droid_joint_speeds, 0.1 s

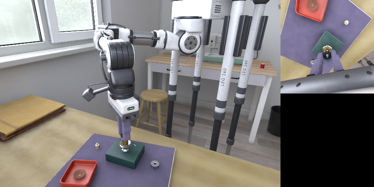R joints 34 95 -92 103 95 -87 -97, 720 148 95, -1 0 -100, -25 -97 0, 23. Torso joints 584. Camera 973 508 399, -61 -70 -38, -75 66 0

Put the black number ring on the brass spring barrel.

[-0.01, -0.02, -0.02, 0.00, -0.02, 0.01, 0.00, 0.82, 0.000]
